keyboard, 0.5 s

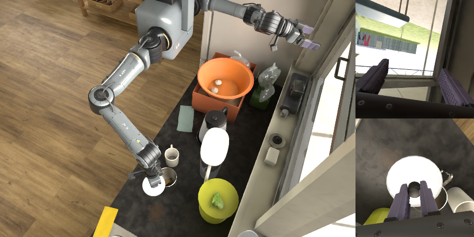R -118 1145 423, 0 100 0, -41 0 91, 22. L 556 666 863, 95 32 -4, 4 0 100, 94. Camera 1326, 0 82 57, 100 0 0

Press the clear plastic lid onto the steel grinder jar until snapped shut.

R> d51 f21 w50 x22
